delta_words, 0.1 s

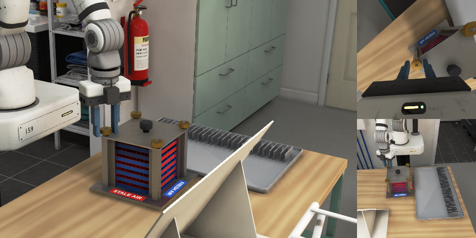R -158 485 1213, 0 100 0, 85 0 52, 35. Base. Camera 643, 1 35 94, 100 -3 0

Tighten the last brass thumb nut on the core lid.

R ccw 3 B500500500
